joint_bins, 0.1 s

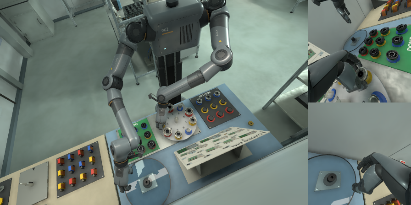R joints 35 49 -34 67 34 -55 47, 696 -451 123, 0 1 -100, 90 -43 -1, 46, tips 16 16 124, 26 77 124, 6 78 125, -13 40 66. L joints 77 3 -97 77 -143 58 -93, 408 -213 43, 0 0 -100, -90 43 0, 44, tips 17 -15 123, 26 -76 125, 6 -76 124, -13 -42 57. Torso joints 848. Base. Camera 829 -240 932, -55 2 -83, 24 96 -14

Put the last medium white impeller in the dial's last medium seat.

128 128 128 128 128 128 128 121 128 128 128 128 128 128 128 128 128 128 128 128 129 128 129 129 129 129 129 142 128 129 128 128 126 128 128 126 128 128 128 130 128 128 128 128
